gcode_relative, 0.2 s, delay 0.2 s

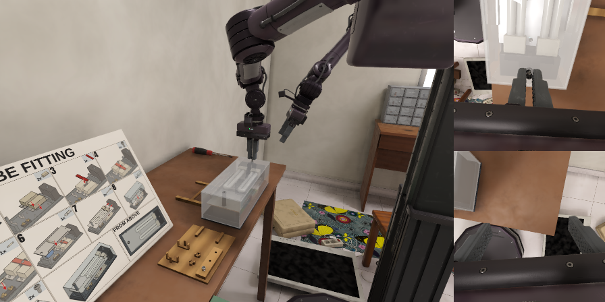R 332 -288 153, 40 11 -91, 26 -97 0, 104. L 399 -110 114, -1 0 -100, 100 0 -1, 8. Base. Camera 137 723 454, 37 -86 -35, -91 -41 2

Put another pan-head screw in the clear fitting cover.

T2 G91 G1 X0.6 Y-0.3 Z-0.9 A0.0 B0.0 C0.0 S0.3
